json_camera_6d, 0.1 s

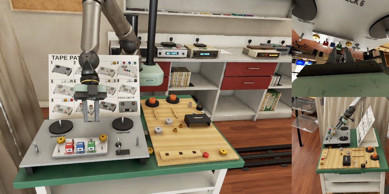R -195 77 676, 10 97 -23, 88 2 48, 27. Base. Camera 509, 5 -89 -45
{"arm": {"position": [-0.195, 0.077, 0.676], "rotation": [-0.465, 0.246, 0.850, 0.879, 0.018, 0.476], "gripper": 0.027}, "base": [0.000, 0.000, 0.000]}

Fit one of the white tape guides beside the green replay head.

{"arm": {"position": [-0.149, 0.068, 0.701], "rotation": [-0.552, 0.183, 0.814, 0.827, -0.006, 0.562], "gripper": 0.027}, "base": [0.000, 0.000, 0.000]}
